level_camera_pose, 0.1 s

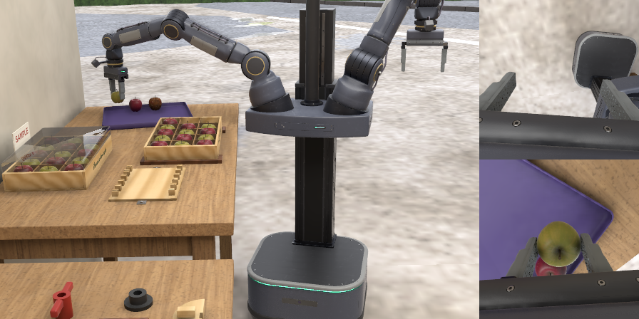R -519 496 2434, 0 100 1, -70 -1 71, 54. L 584 326 1923, 0 100 0, -97 0 26, 110. Base. Camera 578, -1 31 95, 100 3 0
R370624858500600501430499571054 L646582731500600500403500526110 B500500500

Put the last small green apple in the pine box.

R380621849500600501430499571048
